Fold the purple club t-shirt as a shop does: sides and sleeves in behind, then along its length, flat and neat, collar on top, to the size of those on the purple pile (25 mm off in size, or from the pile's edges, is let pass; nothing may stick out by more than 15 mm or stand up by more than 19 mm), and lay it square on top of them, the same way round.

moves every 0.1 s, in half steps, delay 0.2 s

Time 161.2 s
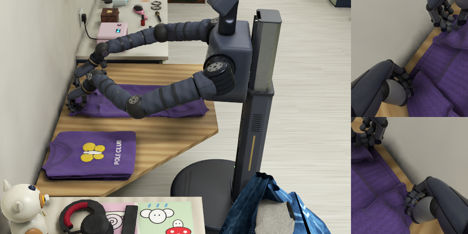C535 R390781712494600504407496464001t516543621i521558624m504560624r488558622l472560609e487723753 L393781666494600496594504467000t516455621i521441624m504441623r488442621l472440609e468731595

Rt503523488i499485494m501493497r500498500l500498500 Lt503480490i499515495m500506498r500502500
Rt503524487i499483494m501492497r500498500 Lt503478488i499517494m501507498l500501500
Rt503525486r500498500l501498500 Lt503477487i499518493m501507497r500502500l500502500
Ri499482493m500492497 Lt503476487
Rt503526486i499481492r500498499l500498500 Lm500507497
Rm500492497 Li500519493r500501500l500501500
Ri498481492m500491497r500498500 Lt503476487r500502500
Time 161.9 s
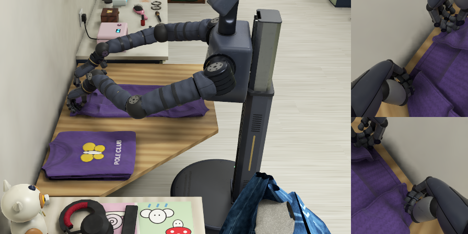C535 R390781712494600503407495464000t516544621i522558625m504558624r488555622l473557609e487723754 L393781666494600496594504467000t516455621i520441625m504443624r488445622l472443609e468731595

Rt502526486l500499500 Lm500508497l500501500
Lt503475487i497520492l501501500
Ri499480492 Ll501501500
Lm501508497r500501500l500501500
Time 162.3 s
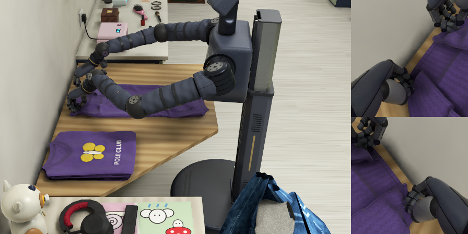C535 R390781712494600503407495464000t516544621i521558625m504558625r488553622l472555609e487723753 L393781666494600496594504467000t516453621i522441626m504444624r488446622l472444609e468731595

Rt503527486r500499500l500499500 Li501522491l500501500
Rt502528485m501490495 Lt505476486r500501500l500501500
Ll500501500
Rm501489495
hold
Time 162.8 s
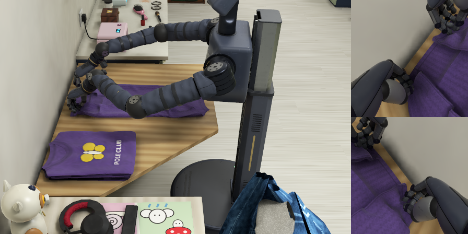C535 R390781712494600503407495464000t518544622i526557625m504559625r488553622l472554609e487723754 L393781666494600496594504467000t515453621i519440626m504444624r488447622l472446609e468731595

R500500500 L500502500
R502494499 L502496499
R502488499 L504488500
R503484501r500499500 L504484500
R504482500 L503482501m500508496r500501500
R504482498l500499500 L503482501t504475486
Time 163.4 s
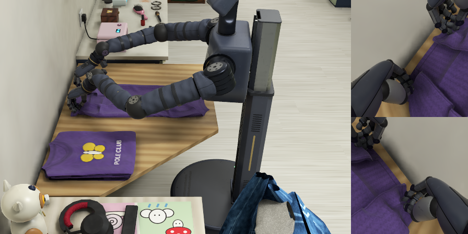C535 R391779713494600504407496464000t515547621i526555625m504557625r488552622l472554609e487722755 L393779666494600496594504467000t515453621i519440626m504444624r488448622l472446609e468730595

R504484498 L503482501
R504484500 L504484500
R503484501 L504486500m501508496l500501500
hold
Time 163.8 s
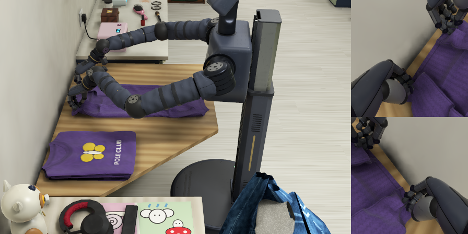C535 R391776712494600504407496464000t515547621i526555625m504557625r488552622l472553609e488721756 L394776666494600496594504467000t515453621i519440626m503445624r488448622l472446609e468729594

L500496500
Le497494499
L500500500
hold
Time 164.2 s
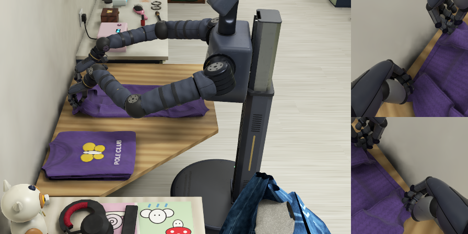C535 R392774713494600504407496464000t515547621i526555625m504557625r488552622l472553609e488721756 L394774666494600496594504467000t515453621i519440626m504445624r488448622l472447609e467728594

hold
hold
R509488500 L506488499
R518476500 L513476500
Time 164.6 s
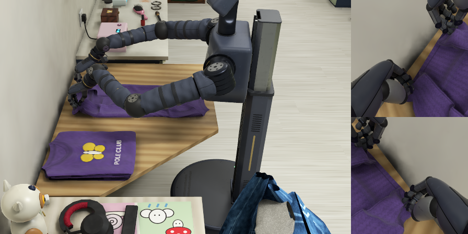C535 R392774712494600504407496464000t515547621i526555625m504557625r488552622l472553609e488721756 L394774666494600496594504467000t515453621i519440626m504445624r488448622l472447609e467728593

R521468501 L518468500
R521470501 L518470500
R520472500 L516472501
R518472500499500498500 L516472501
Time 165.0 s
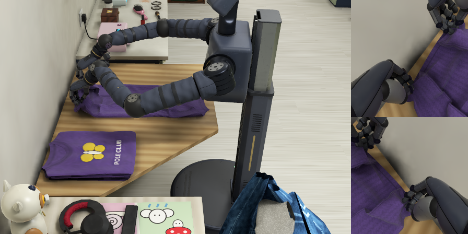C535 R396769713494600504407495464000t515547621i526555625m504557625r488552622l472553609e490719760 L398768666494600496594504467000t515453621i519440626m504445624r488448622l472447609e467726591

R518470500 L518472500
R520470500 L517472499
R520472500 L515470500
R518474500 L515472500
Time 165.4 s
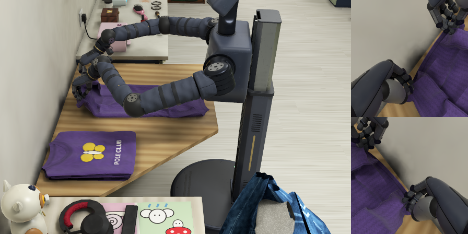C535 R400762713494600503407496464000t515547621i526555625m504557625r488552622l472553609e492716764 L401763666494600496594504467000t515453621i519440626m504445624r488448622l472447609e467725589

R512484501 L509484500e496488497
Le497490499
L500500500
hold
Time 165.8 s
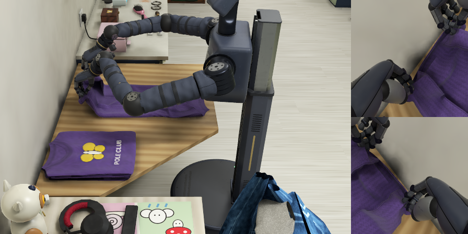C535 R402759713494600503407496464000t515547621i526555625m504557625r488552622l472553609e493715766 L403759666494600496594504467000t515453621i519440626m504445624r488448622l472447609e466722588

hold
R500498500
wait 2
R502498499 L502498499
R508494498501500502500 L509492500
R515486500 L515486500501500502500
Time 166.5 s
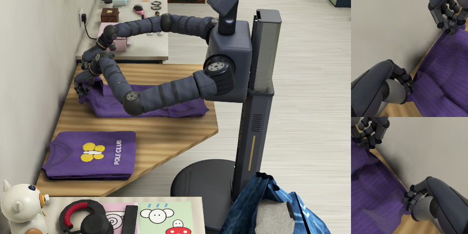C535 R402759713494600503407496464000t515547621i526555625m504557625r488552622l472553609e493715766 L403759666494600496594504467000t515453621i519440626m504445624r488448622l472447609e466722588

R522480501500500504500 L520480500500500504500
R525478502e516488521 L524478500
R529476500500500504500e520486524 L529474502500500504500
R531472501500500504500 L531472501498500505500
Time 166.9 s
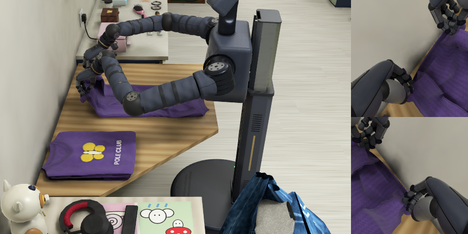C535 R406756712492600503407494464000t515547621i526555625m504557625r488552622l472553609e496713769 L406756666492600496594506467000t515452621i519440626m504445624r488448622l472447609e466722586

R536468501501500506500 L535470499499500507500
R538466500499500507500 L538468500501500506500
R539464499499500507500 L539464499501500506500
R542464500501500506500 L542462500499500507500
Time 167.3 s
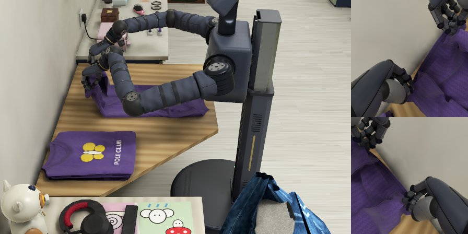C535 R412749713487599504407490464000t515547621i526555625m504557625r488552622l472553609e501711774 L414750666488599496594510467000t515452621i519440626m504445624r488448622l472447609e467720583

R544462499501500506500m501490496 L544460499499500507500
R544460499499500507500 L544460499501500506500
R544460499499500507500 L544462499501500506500e497480495
R544462499501500506500r500499500 L545462501498500505500
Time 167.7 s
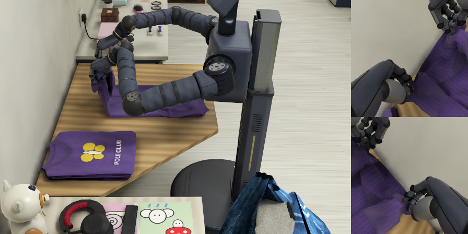C535 R421741713482598503408484464000t515547621i526555625m504557625r488552622l472553609e507709779 L422741666482598496593515467000t515452621i519440626m504445624r488448622l472447609e466718582

R544462499501500506500 L543462502498500505500
R542462500501500506500 L542462500499500507500
R540464501498500505500 L539464499499500507500
R538466500498500505500 L538466500501500506500
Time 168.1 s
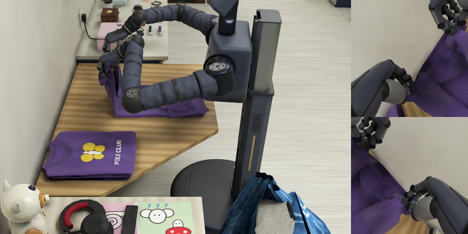C535 R431733713476597503409479464000t515547621i526555625m505557625r488551622l472553609e513706783 L432733666477597496592520467000t515452621i519440626m504445624r488448622l472447609e466714582

R535468499500500504500 L536468501500500504500
R533472500500500504500e521480512 L533470500498500505500
R529474500500500504500e518484509 L529474500500500504500
R526476499500500504500 L527478501500500504500
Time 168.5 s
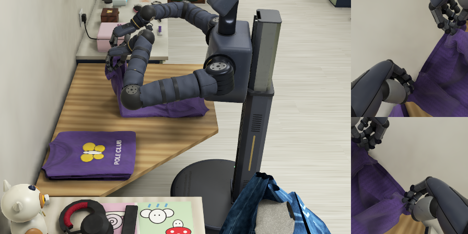C535 R439726713472596503410475464000t515547621i526555625m505557625r488551622l472553609e518703786 L440725666473596496591525467000t515452621i519440626m504445624r488448622l472447609e465710584

R522480499 L522480501e496476506
R518484500501500502500 L518484500499500503500e497468499
R511492499 L509492500e498482496
hold
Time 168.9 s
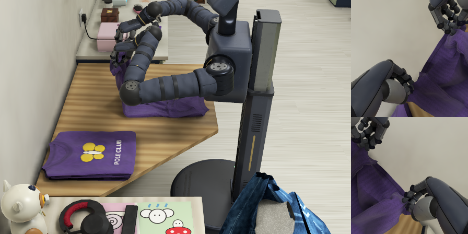C535 R444721713470595503411473464000t515547621i526555625m505557625r488551622l472553609e521701788 L445721666470595496590527467000t515452621i519440626m504445624r488448622l472447609e464706585

R500500500 L500500500
hold
hold
hold
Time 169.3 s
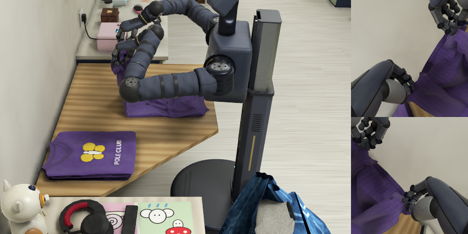C535 R445720713469595503411472464000t515547621i526555625m505557625r488551622l472553609e521701788 L445720666469595495590528467000t515452621i519440626m504445624r488448622l472447609e464705585

hold
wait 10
L499498498
R497500499 L497498499 B499500500
R496500500 L496498500 B498500500
